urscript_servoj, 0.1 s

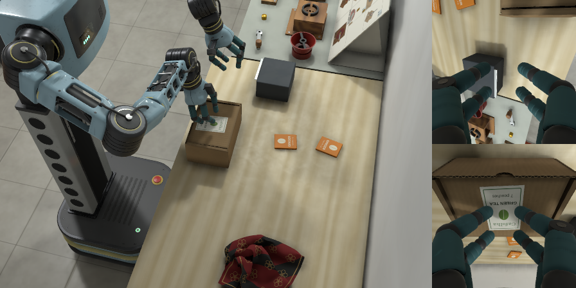R joints 72 20 -97 104 53 -81 -2, 429 -1 129, 29 1 -96, -3 100 0, 25, tips 19 -21 131, 19 21 131, -19 21 131, -19 -21 131. L joints 56 53 -71 124 48 -85 68, 460 175 185, 37 1 -93, -93 -2 -37, 33, tips 18 25 131, 19 -24 131, -19 -25 131, -19 25 131. Torso joints 772. Base. Camera 745 -934 1311, -18 57 -80, 97 26 -4
servoj([1.2484, 0.3417, -1.6915, 1.8233, 0.9190, -1.4194, -0.0279]) # right
rq_move(197) # right
set_thumb([0.019, -0.021, 0.131]) # right
set_index([0.019, 0.021, 0.131]) # right
set_middle([-0.019, 0.021, 0.131]) # right
set_ring([-0.019, -0.021, 0.131]) # right
servoj([0.9812, 0.9311, -1.2444, 2.1585, 0.8427, -1.4808, 1.1890]) # left
rq_move(180) # left
set_thumb([0.018, 0.025, 0.131]) # left
set_index([0.019, -0.024, 0.131]) # left
set_middle([-0.019, -0.025, 0.131]) # left
set_ring([-0.019, 0.025, 0.131]) # left
set_torso([0.772])
set_base([0.000, 0.000, 0.0000])

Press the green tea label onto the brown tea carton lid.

servoj([1.2541, 0.3419, -1.6859, 1.8271, 0.9269, -1.4263, -0.0299]) # right
servoj([0.9808, 0.9305, -1.2447, 2.1564, 0.8426, -1.4799, 1.1881]) # left
rq_move(181) # left
set_index([0.019, -0.023, 0.131]) # left
set_middle([-0.019, -0.024, 0.131]) # left
set_ring([-0.019, 0.024, 0.131]) # left
set_base([0.000, 0.000, -0.0003])
